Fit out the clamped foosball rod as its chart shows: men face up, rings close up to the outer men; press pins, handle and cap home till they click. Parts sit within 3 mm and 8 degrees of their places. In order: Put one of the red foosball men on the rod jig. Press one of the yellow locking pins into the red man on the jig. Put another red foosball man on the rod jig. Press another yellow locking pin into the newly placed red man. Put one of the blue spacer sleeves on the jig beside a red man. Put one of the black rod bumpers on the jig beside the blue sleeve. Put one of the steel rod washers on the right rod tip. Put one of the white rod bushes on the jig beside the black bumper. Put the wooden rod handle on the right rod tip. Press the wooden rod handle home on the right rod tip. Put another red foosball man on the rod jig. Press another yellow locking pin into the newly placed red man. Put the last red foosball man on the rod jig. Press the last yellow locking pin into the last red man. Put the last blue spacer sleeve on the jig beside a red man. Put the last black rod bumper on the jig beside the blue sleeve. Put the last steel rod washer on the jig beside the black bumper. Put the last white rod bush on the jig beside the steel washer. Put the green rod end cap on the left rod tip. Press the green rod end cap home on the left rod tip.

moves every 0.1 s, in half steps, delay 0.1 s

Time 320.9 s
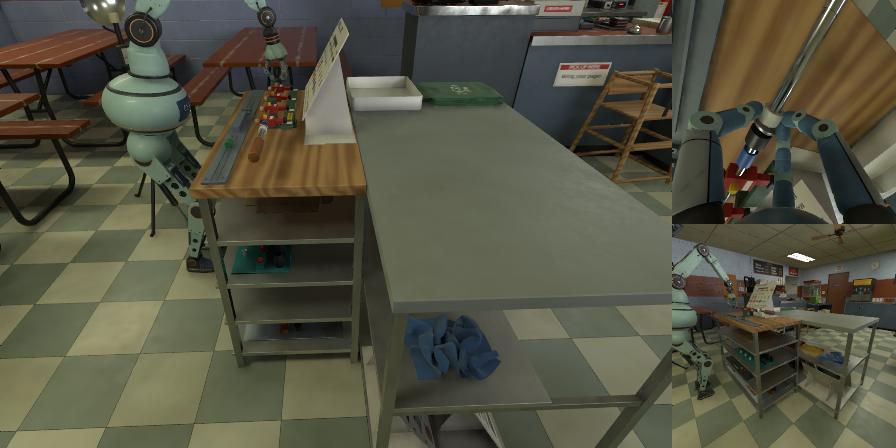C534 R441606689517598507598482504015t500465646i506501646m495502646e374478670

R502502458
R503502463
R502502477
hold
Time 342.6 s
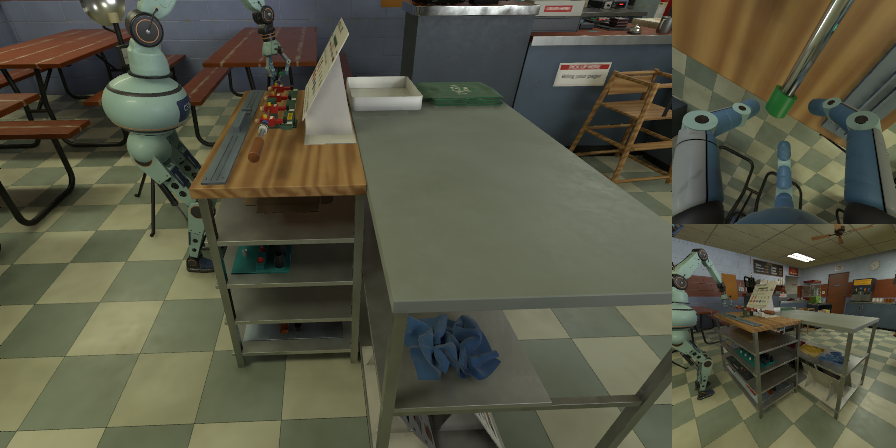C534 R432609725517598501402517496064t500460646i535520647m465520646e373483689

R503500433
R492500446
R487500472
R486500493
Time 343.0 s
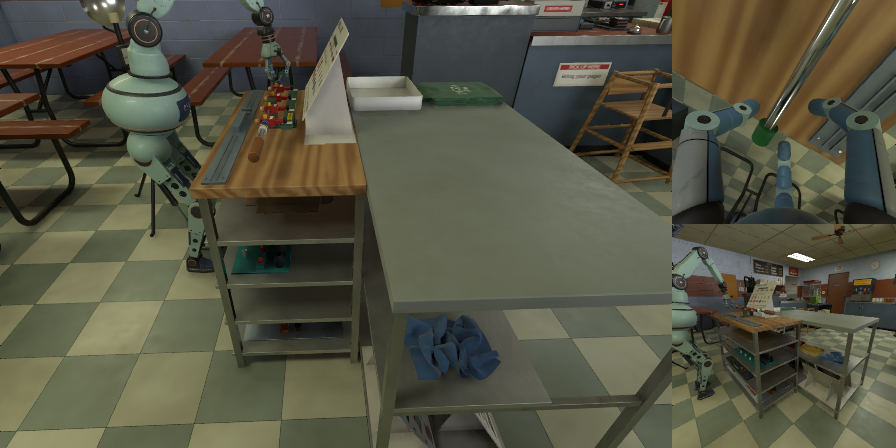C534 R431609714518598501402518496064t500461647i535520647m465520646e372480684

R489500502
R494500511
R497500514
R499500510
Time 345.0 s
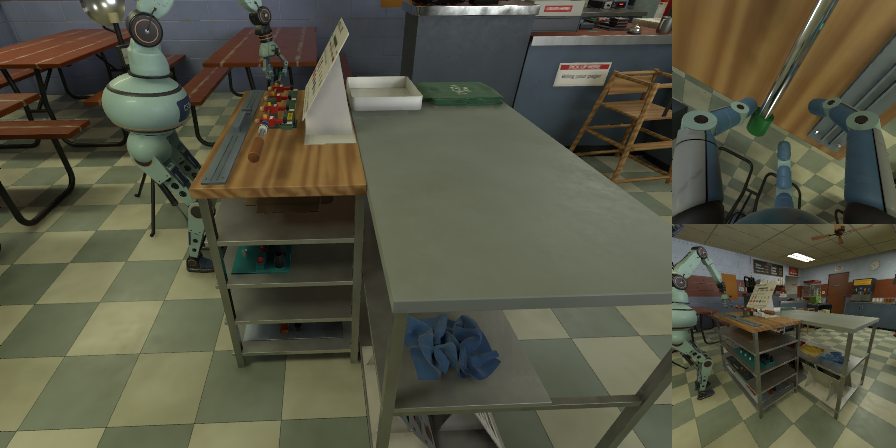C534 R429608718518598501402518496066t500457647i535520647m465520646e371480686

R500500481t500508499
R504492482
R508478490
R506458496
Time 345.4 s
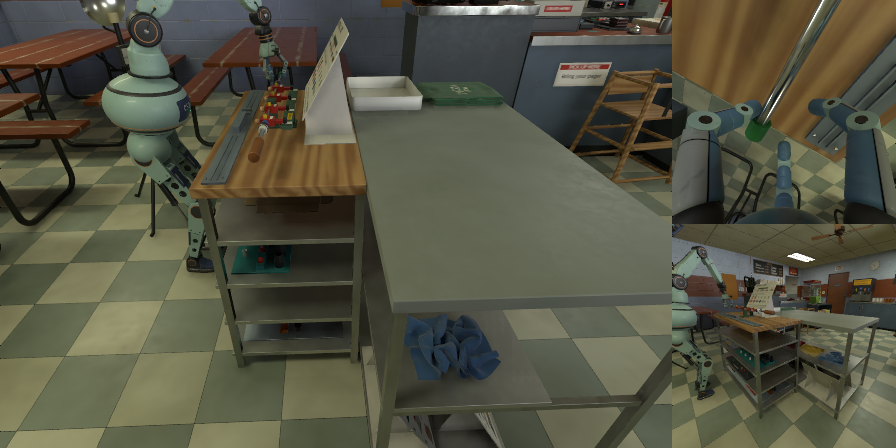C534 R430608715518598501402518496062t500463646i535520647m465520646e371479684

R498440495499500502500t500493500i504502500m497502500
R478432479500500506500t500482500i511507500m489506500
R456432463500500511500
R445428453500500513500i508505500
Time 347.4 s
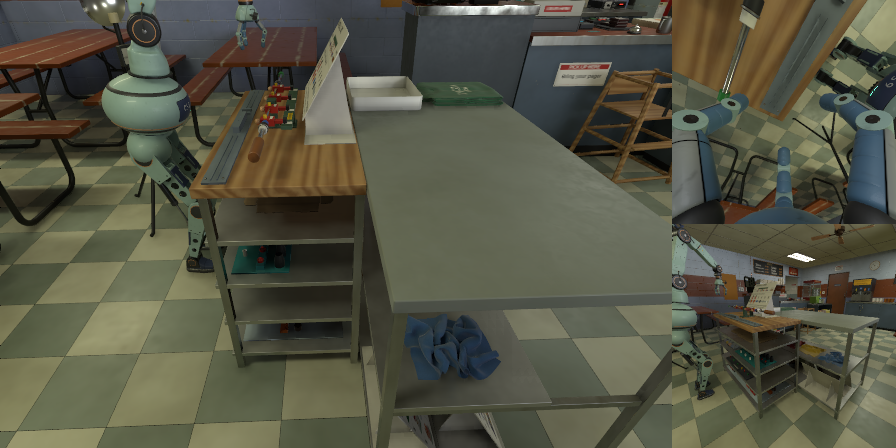C534 R409571696500600500400500495089t500447646i546527647m455526646e342461665

hold
hold
hold
hold
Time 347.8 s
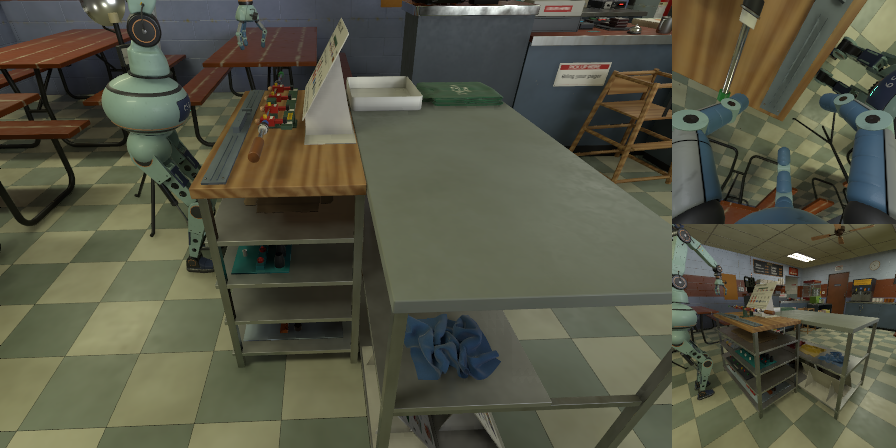C534 R409571696500600500400500495089t500447646i546527647m455526646e342461665

done
